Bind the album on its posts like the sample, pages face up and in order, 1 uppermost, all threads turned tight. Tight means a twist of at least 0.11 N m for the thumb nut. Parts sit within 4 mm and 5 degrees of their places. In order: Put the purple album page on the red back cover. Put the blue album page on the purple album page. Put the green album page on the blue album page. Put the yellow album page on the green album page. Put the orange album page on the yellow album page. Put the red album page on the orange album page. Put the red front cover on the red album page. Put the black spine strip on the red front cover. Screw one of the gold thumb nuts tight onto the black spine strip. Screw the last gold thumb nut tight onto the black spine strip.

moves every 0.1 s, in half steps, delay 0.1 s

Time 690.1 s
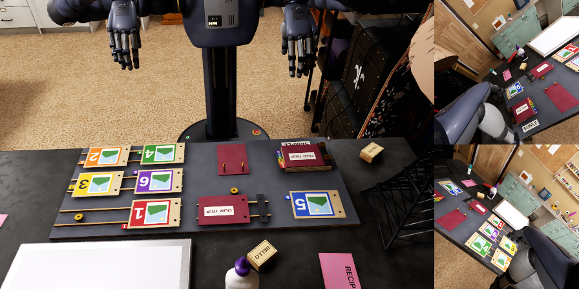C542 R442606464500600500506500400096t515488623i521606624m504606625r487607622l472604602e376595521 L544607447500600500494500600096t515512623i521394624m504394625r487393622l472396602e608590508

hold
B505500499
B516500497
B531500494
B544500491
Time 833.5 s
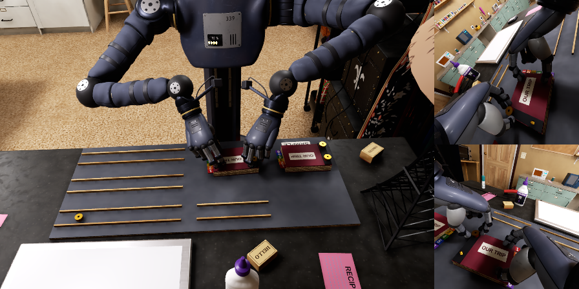C542 R496668425542591499505497400047t515516624i524578625m506578625r490540566l479539559e398642473 L521667420500600500560500580021t515471624i523435625m506435625r490460563l479461556e606588464

Lt500500501i500501500m500502500r500500503l500500503
Lt501497500i500504500m500504500
Rm498503503 Lt501495500
R498520501 L499502498500504500500t500495500i500504500m500504500
L499502498500510500500t500499500i500501500m501500500
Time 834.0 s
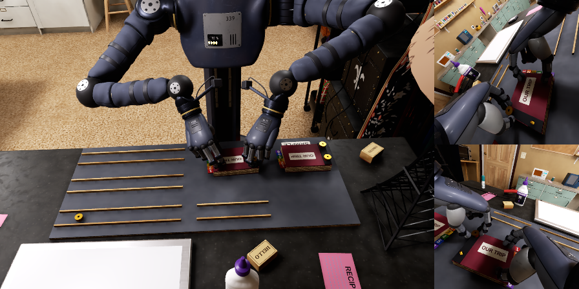C542 R496668425542591499505497400047t515516624i524578625m507578625r490540566l479539559e398642473 L521667420500600500560500580016t515469624i524438625m506438625r490460566l478461560e606588464

L500502497502524499500t501489496i499505498m500505498r500500499l501500499e497478503
L502502499502540499500t503476491i498511496m500510495r500500497l501500497
Rm498504502 L500502497500546500500t504471487i498515494m499514493
L500500497501548502500r500500497e504506502
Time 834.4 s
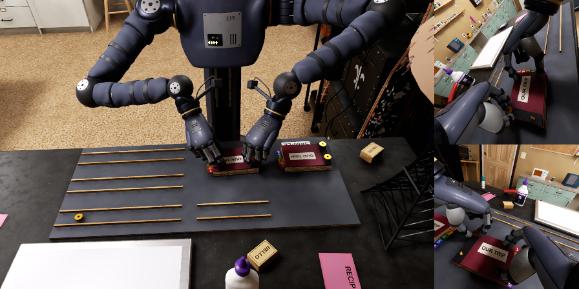C542 R496668425543591499505497400047t515516624i524578625m506577625r490540566l479539559e398642473 L521667420501600500576500565011t515466623i523439625m506440624r490460564l479461558e605583464

L499500498500550500500t502479491i498513495m499509496r500500497l501499497
L499500498500554500500t502480493m500508497
L499500498500556500500m500506498r500500497
L497500500501556502500t502485495i498512497m500504499r500500497l500500498
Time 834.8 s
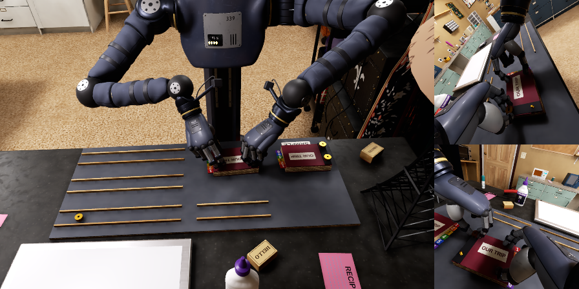C542 R496668425542591499505497400047t515516624i524578625m506578625r490540566l479539559e398642473 L521667420501600499593500536009t515465623i524439625m505443623r490460561l479460555e607589464

L500500500502568499500t502487495i498510497m500503499l500500498
L500502500502584499500t502488496m500502499r500499497l500500498
Rm498505503 L499502498500596500500t502491497i498508497m500502499l500499498e445538463
L500502500500602500500i498509497
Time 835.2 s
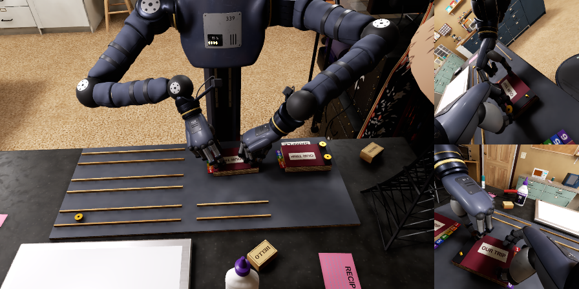C542 R496668425542591499505497400047t515516624i524578625m506578625r490540566l479539559e398642473 L521667419500600500597500476010t515465623i524438625m506442624r490459558l479460552e601604458

L500502500500606500500t501493498i499508498m501501500r499499499e414516458
L502502499502606499500t501492497i499509497m501501499l500499499
L502502499500606497500t501490497m501502499r500499499e405502468
L502502499499606498500r500499499
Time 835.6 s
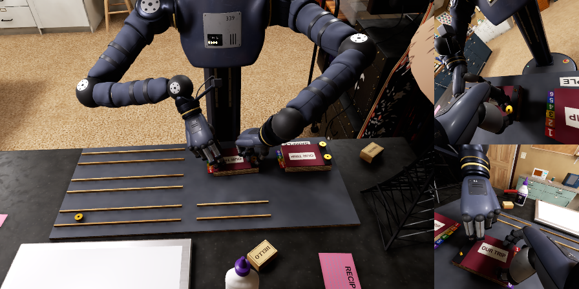C542 R496668425543590499505497400047t515516624i524578625m506578625r490540566l479539559e398642473 L520667419499600500551500414011t515466623i524439625m506441624r490458557l478459551e581606450

L503500497499604498500t502488496i498509497m500504499e415488480
L503502497502604499500t503487496r500499499
L503502497500590497500t503485495i498510497m500505498
L505500496500562497500t504483494i498511496m500506497
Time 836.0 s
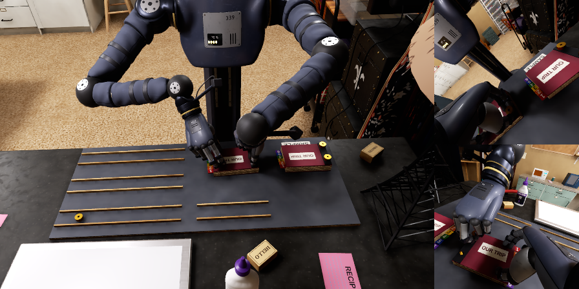C542 R496668425543590499505497400047t515516624i524578625m506578625r490540566l479539559e398642473 L520667420499600500484500401011t514466623i524439625m506442624r490458556l478459551e568605447

Re498504501 L505500496500534500500t504481493i498512495e486488499
hold
L505500496499502498500t504480493i498513496m500506498
Li498513496
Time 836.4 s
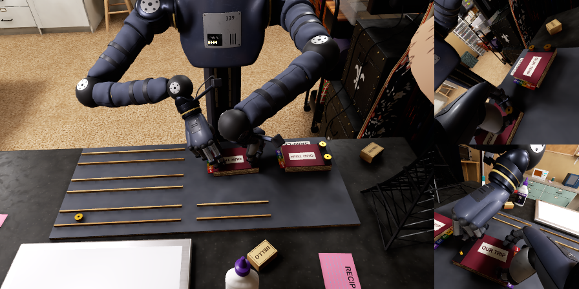C542 R496668425543590499505497400048t515516624i524578625m506578625r490540566l479539559e398642473 L520667420499600500454500411010t514466623i524439625m506442624r490457556l478459550e564604447

Rm498504502
Lt502490497i499507498m500503499
L505502496500496500500t501500500i500500499m500500499
L506500495500470500500t500502500i500498500m500498500
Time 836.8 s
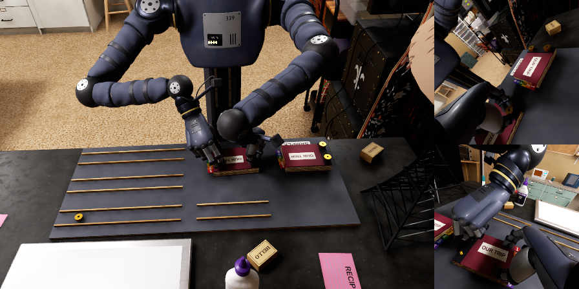C542 R496668425543590499505497400048t515516624i524578625m506578625r490540566l479539559e398642473 L520667420500600500454500411010t514466624i524439625m506442624r490457556l478459550e563604447

L506500495498428501500t500502500i499497500m500497500
L505500496498400501500t501502500i499496500m500497500e559508505
L503502497500390500500i500498500
L502500496500390500500m500499499e586504518
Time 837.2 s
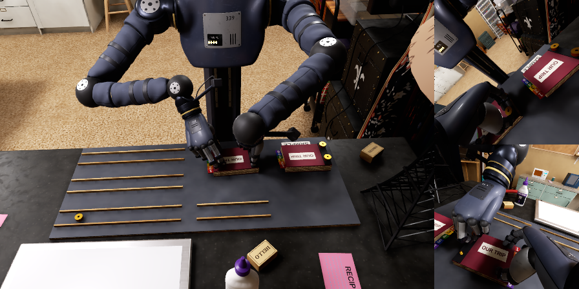C542 R496668425542591499505497400047t515516624i524578625m506578625r490540566l479539559e398642473 L521667420501600499507499400017t514469624i524436625m506438625r490457556l478459550e574606448

L500500497500390503500
L500500497500388503500m500501499e604496535
L502502499500388503500
L500500500500390503500e593480544
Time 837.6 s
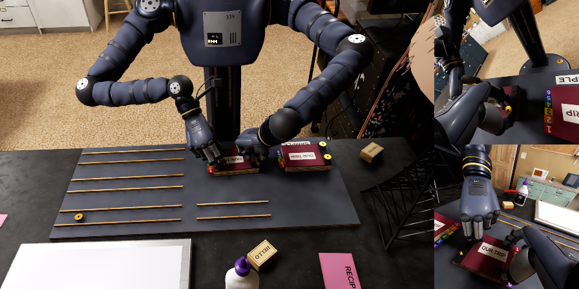C542 R496668425543591499505497400047t515516624i524578625m506578625r490540566l479539559e398642473 L521667419501600499571498429018t514470624i524436625m506437624r490457556l478459550e590606453

L499498498500390503500m500502500
L499498498501400504500e556452539
L497498500501418504500
L499498498500432503500e513434518
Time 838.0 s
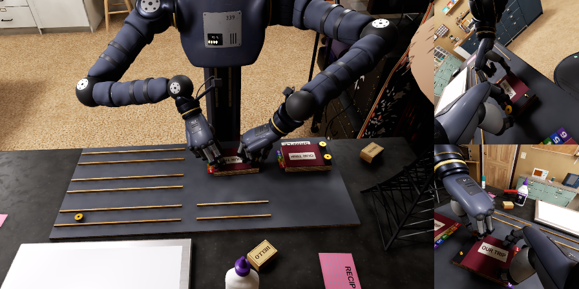C542 R496668425542591499505497400048t515516624i524578625m506578625r490540566l479539559e398642473 L521667420501600500600499508018t514470624i524436625m506438624r490457556l478459550e607596463

L499500498498438501500m500500499
L500500500500444500500m500499500
L498500501501450502500t500501500m500497501r500502502l500501502e487460503
Rm498503503 L497502500501452502500m500498501e501498502
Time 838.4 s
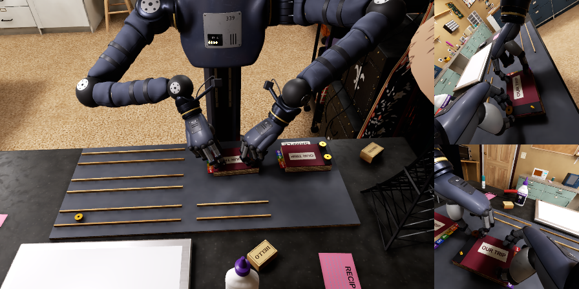C542 R496668425542591499505497400048t515516624i524578625m506578625r490540566l479539559e398642473 L521667420501600499589499546018t514470624i524436625m506438624r490457556l478459550e605583464

L499502498501452502500r500501502e514528501
L499502496500456500500m500499500r500500502l500500502e510538497
L500502494500464500500t501501500i500499500r500500504
L499502496500476500500m500498500r500501504l501501505
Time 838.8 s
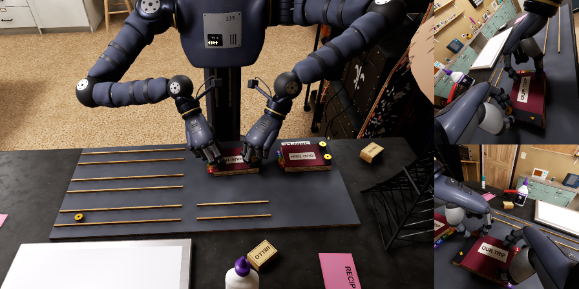C542 R496668425542591499505497400047t515516624i524578625m506578625r490540566l479539559e398642473 L521667420500600500568500573020t514471624i524436625m506436625r490459558l478460553e606587464

Lr500502504l500500503
Lr500501503l500500503
Ll500500502
Lr500500502
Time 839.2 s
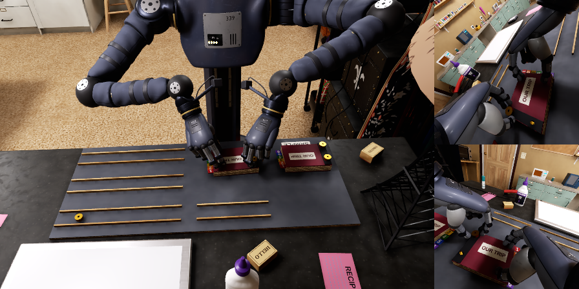C542 R496668425542591499505497400047t515516624i524578625m506578626r490540566l479539559e398642473 L521667420500600500560500580022t515472624i524435625m506434625r490460563l478460557e606589464

Rm498504502 Lr500500502
Lm500500501l501500501
Lr500499501
L500504497
Ll500501501
hold
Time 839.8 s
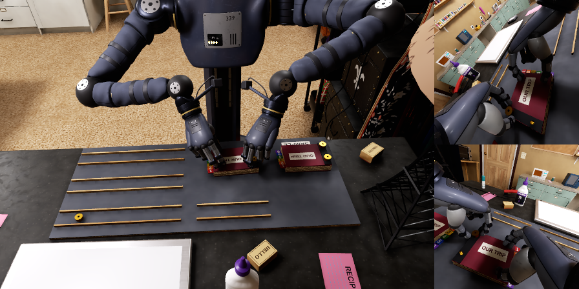C542 R496668425542591499505497400047t515516624i524578625m506578625r490540566l479539559e398642473 L521667420500600500560500580022t515471624i524435625m506434626r490460566l479460559e606589464

hold
L500500500t500497501i500505500m500505500
hold
L500502497500504500500t500496500i499505500m500505500
L500502497500512500500t500496499i499502500m500502499
L502502499500528500500t501489496i499505498m500505497r500500498l500499498e495476504
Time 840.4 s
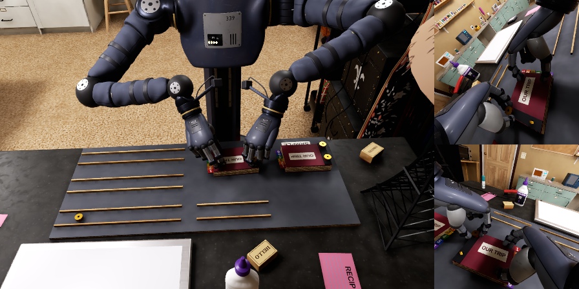C542 R496668425543591499505497400047t515516624i524578625m506578625r490540566l479539559e398642473 L521667420500600500562500579015t515469625i524438626m506439626r490460566l479461560e607588464

L502504499502542499500t501487496i499506498m500505497r500500497l501500497
L500502497502548499500t501488496i499508497m500506497l501500497
L500500497501550502500t501483494i498511496m500508496r500500497l501499497e507508502
Rm499503502 L500500497500552500500t501482493i498511496m500509496r500500497l501500498e520546502
